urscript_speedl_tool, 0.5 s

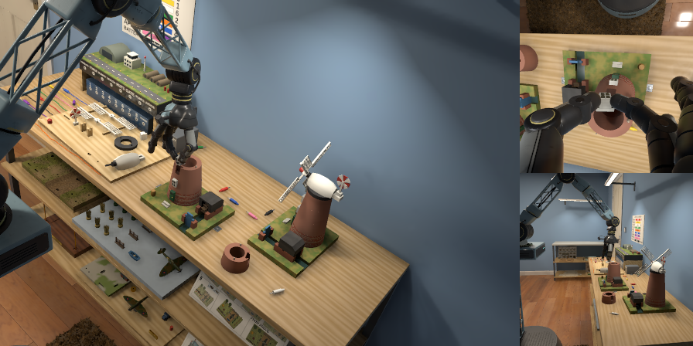R -103 894 1265, 5 98 -21, -76 17 62, 12, tips 0 -20 175, 30 95 176, 0 15 176, -30 94 176. Base. Camera 1106, 11 58 80, 98 -18 0

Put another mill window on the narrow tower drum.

speedl(in_tool([-0.002, 0.003, 0.009, 0.00, 0.00, 0.00]), a=5)
rq_move(255)
set_thumb([0.000, 0.000, 0.000])
set_index([0.000, 0.000, 0.000])
set_middle([0.000, 0.000, 0.000])
set_ring([0.000, 0.000, 0.000])
set_base([0.000, 0.000, 0.000])
